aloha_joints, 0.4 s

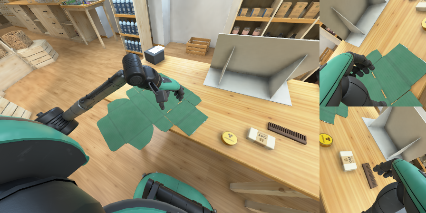R joints 64 121 -59 131 117 -39 -25, 388 -369 164, 0 0 -100, 86 50 0, 96, tips 15 -12 123, 21 106 124, 4 106 125, -13 107 122, -28 104 102. L joints 38 52 -27 136 53 -81 20, 444 130 121, 0 0 -100, -82 57 -1, 70, tips 15 -5 124, 21 -90 125, 4 -89 125, -13 -89 121, -27 -89 109. Torso joints 159. Base. Head 24 40. Camera 178 34 470, 52 30 -80, 39 -92 -9
[0.670, 0.906, -0.477, 2.369, 0.923, -1.408, 0.357, 0.72, 0.015, -0.005, 0.124, 0.021, -0.090, 0.125, 0.004, -0.089, 0.125, -0.013, -0.089, 0.121, -0.027, -0.089, 0.109, 1.113, 2.111, -1.023, 2.291, 2.044, -0.684, -0.433, 1.00, 0.015, -0.012, 0.123, 0.021, 0.106, 0.124, 0.004, 0.106, 0.125, -0.013, 0.107, 0.122, -0.028, 0.104, 0.102, 0.159, 0.000, 0.000, 0.000, 0.412, 0.705]

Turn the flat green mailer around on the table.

[0.672, 0.905, -0.479, 2.368, 0.922, -1.409, 0.356, 0.73, 0.015, -0.005, 0.124, 0.021, -0.089, 0.125, 0.004, -0.089, 0.125, -0.013, -0.090, 0.121, -0.027, -0.091, 0.108, 1.112, 2.109, -1.023, 2.290, 2.044, -0.684, -0.433, 1.00, 0.015, -0.012, 0.123, 0.021, 0.106, 0.124, 0.004, 0.106, 0.125, -0.013, 0.107, 0.122, -0.028, 0.104, 0.102, 0.159, -0.016, 0.008, 0.016, 0.412, 0.705]
